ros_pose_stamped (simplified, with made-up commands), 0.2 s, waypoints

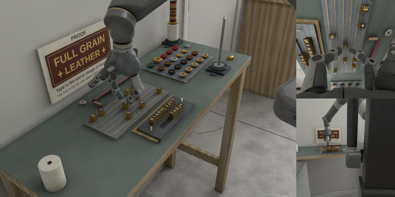R 535 425 65, 5 1 -100, 96 26 5, 20, tips 0 -23 175, 30 125 157, 0 21 178, -30 124 157. Base. Camera -170 885 631, 64 -51 -57, -64 -77 -3
pose: {position: {x: 0.5346, y: 0.4248, z: 0.0652}, orientation: {x: 0.608, y: 0.794, z: 0.020, w: 0.017}}
gripper: {position: 0.0199}
thumb: {thumb_x: 0.0000, thumb_y: -0.0227, thumb_z: 0.1755}
index: {index_x: 0.0303, index_y: 0.1246, index_z: 0.1568}
middle: {middle_x: 0.0000, middle_y: 0.0205, middle_z: 0.1783}
ring: {ring_x: -0.0303, ring_y: 0.1242, ring_z: 0.1571}
base: {forward: 0.0000, left: 0.0000, turn_left: 0.000}

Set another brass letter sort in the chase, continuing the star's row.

pose: {position: {x: 0.5346, y: 0.4249, z: 0.0644}, orientation: {x: 0.608, y: 0.794, z: 0.021, w: 0.018}}
thumb: {thumb_x: 0.0000, thumb_y: -0.0228, thumb_z: 0.1754}
index: {index_x: 0.0303, index_y: 0.1241, index_z: 0.1573}
middle: {middle_x: 0.0000, middle_y: 0.0203, middle_z: 0.1775}
ring: {ring_x: -0.0303, ring_y: 0.1241, ring_z: 0.1574}
